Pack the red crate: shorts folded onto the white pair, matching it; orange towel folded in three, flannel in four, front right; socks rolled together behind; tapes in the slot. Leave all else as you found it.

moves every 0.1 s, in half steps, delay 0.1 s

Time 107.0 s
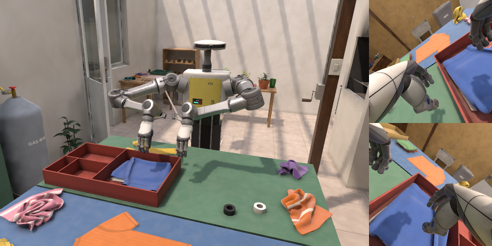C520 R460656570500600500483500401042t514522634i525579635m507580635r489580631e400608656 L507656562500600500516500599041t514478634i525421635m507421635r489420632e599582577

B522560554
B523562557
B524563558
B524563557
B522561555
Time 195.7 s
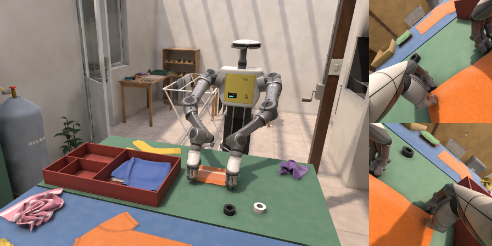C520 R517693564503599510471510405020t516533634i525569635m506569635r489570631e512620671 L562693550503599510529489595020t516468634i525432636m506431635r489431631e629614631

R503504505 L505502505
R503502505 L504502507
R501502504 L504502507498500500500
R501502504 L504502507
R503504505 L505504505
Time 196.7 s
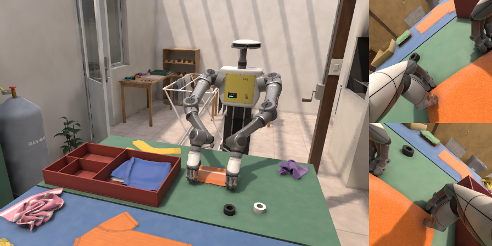C520 R517694564503599510471511405020t516533635i525569635m506569635r489570631e513621671 L563694550503599510529490595020t516468634i525432636m506431635r489431631e629615632

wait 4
L503500505
hold
hold
Lt500500501
Rt500499500 L503500505
hold
hold
Rt500500501r500499500 Lt500498500i500502500r500501500
Rt500499500r500497500 Lt501496499r500504500
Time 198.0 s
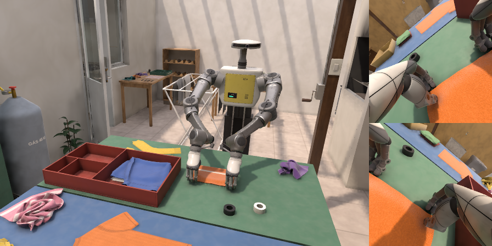C520 R517694564503599510471511405020t516533634i525569635m506569635r489569631e513621671 L563694550503599510529490595019t516467635i525432636m506431635r489431631e629615632

Rt500505499i499498500m500499500r500494500 Lt500498499m500502500r500502500
Rt500501499i500501500m500500501r500499500 Lr500501500
Rt500501500i500498500m500498500 Lt500499500
Rt500505499i500498500r500498500 Lt500498500
Rt501512497i499494499m500497499r500497500
Rt502517495i499492497m500496498r500497500
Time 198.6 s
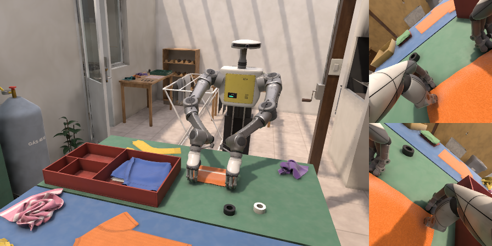C520 R517694565503599510471511405015t516536634i525566635m506567635r489565632e513621671 L563694550503599510529490595016t516466635i525433636m506433635r489433631e629615632

Rt501514495i499493497m500496498r500498500 L503502505t501497500i500502500r500501500
Rt501513495i499493497m500495498r500498500 Lt500498500i500501500r500503500
R503498503t500509497 L503500505t501491498i500504499m500501500r500506500
Rt497487505i501507503m500504503r500502500 Lt502484495i499508497m500504499
Rt497487505i501503503m500503503 L503498505t502481493i499510496m500505498
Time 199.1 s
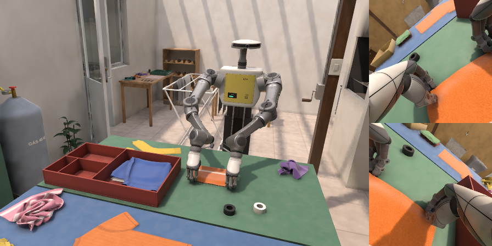C520 R517694564503599510471510405000t519550630i524561633m506561633r489562632e513621671 L563694551503599510529489595011t516462634i525436635m506434635r489438632e629615632

R501496504t499496502i501502501m500501501r500499500 Lt501486495i499507498
Rt501513496i499493498m500495498r500496500 Lt500493498r500501500
Rt502522491i498489495m500493497r500495500 L503494505t499495498m500501500
Rt501517493i499491497r500497500 Lt500494498i499505498m500502500r500501500
Rt498487504i501503502m500504502r500504500 Lt498511503i501496501m500498502r500496500
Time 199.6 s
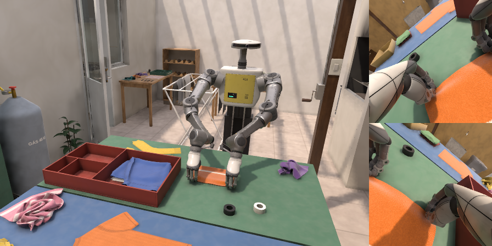C520 R517694564503599510471510405000t519551631i524561634m506559633r489560632e512621671 L563694550503599510529490595000t519451631i524441634m506439633r489440632e629615632

R501496504t498491504i501501501m500501502r500497500 L503494505t498507503i501499501m500499502r500503500
R503492505t499495503i500498501m500498502r500494500 L503490505t499504503i501501502m500502502r500505500
R503486505t500502501i500496500r500494500 L504486507i500503501
R501482506t501504500i500495500m500495500r500494499 L504482509t500497501i500505500m500505500r500506500
R502476508t501504500i500495500m500495500 L504478509t501496500i500507499m500506499r500505500
